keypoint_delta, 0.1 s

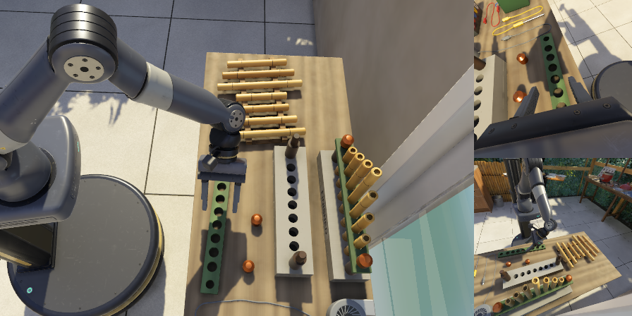R -18 849 295, -6 70 -71, -100 0 8, 62. Base. Camera 903, 3 89 45, 100 -3 0

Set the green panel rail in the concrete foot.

R499501501497501501497500504 B500500500
